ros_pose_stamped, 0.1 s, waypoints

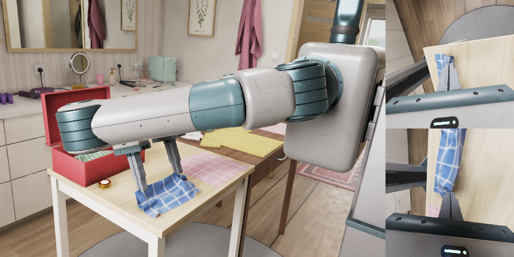R 497 68 61, -41 0 -91, 91 0 -41, 1. L 498 244 61, -40 0 -92, 92 -1 -40, 2. Base. Camera -112 859 534, 55 -78 -30, -80 -59 7
right_pose: {position: {x: 0.4968, y: 0.0679, z: 0.0614}, orientation: {x: -0.691, y: -0.692, z: 0.147, w: 0.146}}
right_gripper: {position: 0.0015}
left_pose: {position: {x: 0.4982, y: 0.2444, z: 0.0609}, orientation: {x: -0.695, y: -0.690, z: 0.143, w: 0.143}}
left_gripper: {position: 0.0019}
base: {forward: 0.0000, left: 0.0000, turn_left: 0.000}

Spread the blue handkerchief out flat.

right_pose: {position: {x: 0.5211, y: 0.0676, z: 0.0408}, orientation: {x: -0.688, y: -0.688, z: 0.166, w: 0.162}}
right_gripper: {position: 0.0000}
left_pose: {position: {x: 0.5220, y: 0.2445, z: 0.0408}, orientation: {x: -0.691, y: -0.686, z: 0.160, w: 0.163}}
left_gripper: {position: 0.0000}
base: {forward: -0.0004, left: 0.0005, turn_left: 0.000}
